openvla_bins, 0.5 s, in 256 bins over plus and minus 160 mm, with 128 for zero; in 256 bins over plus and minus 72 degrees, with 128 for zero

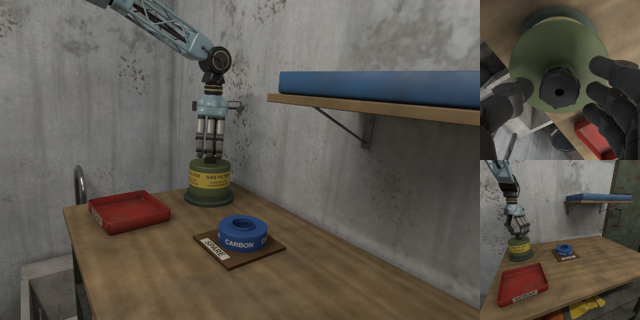R -96 -37 984, -7 97 23, 2 24 -97, 58, tips 0 -42 176, 30 39 178, 0 40 178, -30 40 178. Camera 379, 6 -97 -24

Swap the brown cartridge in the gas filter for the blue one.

128 128 128 128 128 128 72 128 133 128 128 125 128 128 124 129 128 125 128
